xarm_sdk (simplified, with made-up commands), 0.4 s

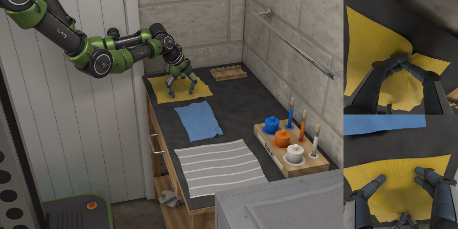R 614 111 822, -2 0 -100, -100 3 2, 60, tips 0 -41 144, 12 37 146, -12 36 145. L 620 277 815, -2 0 -100, 94 34 -2, 0, tips 0 7 141, 12 5 144, -12 -2 141. Base. Camera 279 -1359 1649, 16 83 -53, 97 -22 -5
right.set_servo_cartesian([614.2, 110.9, 821.9, 179.0, 0.0, -91.5])
right.set_gripper_position(408)
right.move_thumb(0.0, -41.1, 144.2)
right.move_index(11.5, 37.2, 145.8)
right.move_middle(-11.5, 35.8, 145.3)
left.set_servo_cartesian([619.8, 276.8, 814.6, -179.1, -0.1, 109.8])
left.set_gripper_position(0)
left.move_thumb(0.0, 7.2, 141.1)
left.move_index(11.5, 4.8, 144.0)
left.move_middle(-11.5, -2.3, 141.3)
base.move(0.0, 0.0, 0.0)

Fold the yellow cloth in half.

right.set_servo_cartesian([616.1, 109.1, 822.7, 178.9, 0.0, -95.4])
right.set_gripper_position(316)
right.move_thumb(0.0, -32.7, 145.4)
right.move_index(11.5, 32.1, 146.7)
right.move_middle(-11.5, 32.0, 146.2)
left.set_servo_cartesian([619.9, 276.4, 813.6, -179.0, -0.1, 109.8])
left.move_thumb(0.0, -9.1, 131.8)
left.move_index(11.5, 20.3, 134.4)
left.move_middle(-11.5, 5.7, 137.3)
base.move(-0.1, 0.0, 0.0)
